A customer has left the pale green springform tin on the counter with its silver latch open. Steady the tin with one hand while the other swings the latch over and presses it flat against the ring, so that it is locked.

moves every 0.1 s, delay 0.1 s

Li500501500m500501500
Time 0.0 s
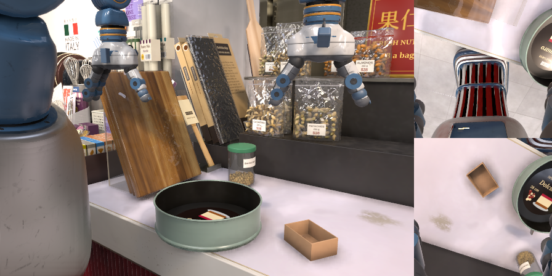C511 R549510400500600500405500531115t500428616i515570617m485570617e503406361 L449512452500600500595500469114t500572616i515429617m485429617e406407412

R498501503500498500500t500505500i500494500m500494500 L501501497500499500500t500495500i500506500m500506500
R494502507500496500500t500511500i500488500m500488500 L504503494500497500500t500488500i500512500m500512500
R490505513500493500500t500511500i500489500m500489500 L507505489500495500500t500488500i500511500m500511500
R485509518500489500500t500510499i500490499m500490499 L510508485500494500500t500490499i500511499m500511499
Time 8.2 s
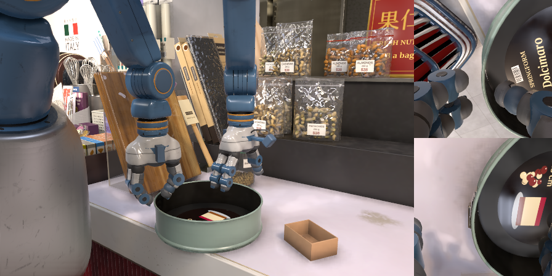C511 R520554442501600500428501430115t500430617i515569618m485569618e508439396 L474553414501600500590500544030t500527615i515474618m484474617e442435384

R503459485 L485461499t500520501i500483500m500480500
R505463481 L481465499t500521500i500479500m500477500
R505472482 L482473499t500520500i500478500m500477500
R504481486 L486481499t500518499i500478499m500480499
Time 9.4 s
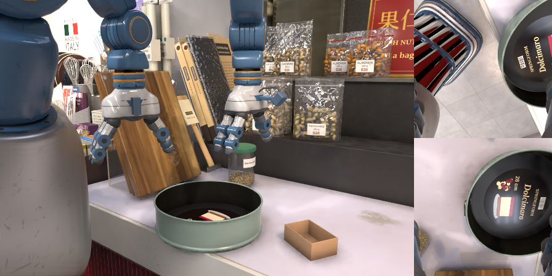C511 R523536433500600500428500430115t500428615i515571617m485571617e507423384 L465536413500600500590500544114t500571616i515429617m484429617e433418381

hold
hold
hold
hold
hold
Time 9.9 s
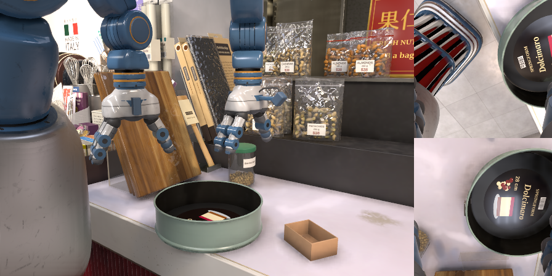C511 R523536433500600500428500430115t500428615i515571617m485571617e507423384 L465536413500600500590500544114t500572616i515429618m484429617e433418381

hold
hold
hold
hold
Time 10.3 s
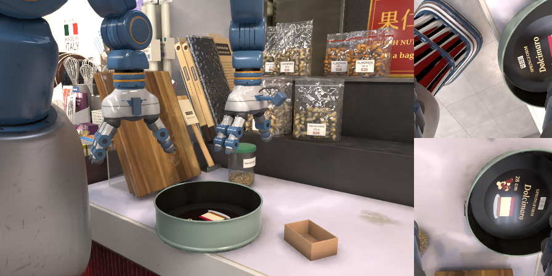C511 R523536433500600500428500430115t500428615i515571617m485571617e507423384 L465536413500600500590500544114t500572616i515429618m484429617e433418381

done
